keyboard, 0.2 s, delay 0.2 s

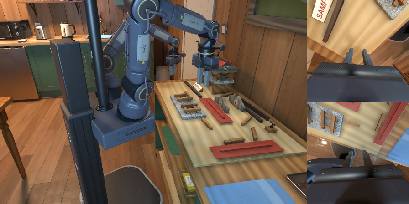R 215 327 850, 0 100 0, 56 0 -83, 29. L 137 473 1435, 0 100 0, -75 0 -67, 29. Base. Camera 610, -1 44 90, 100 1 0

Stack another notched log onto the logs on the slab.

R> a1 L> a1 B 3 -3 1.3
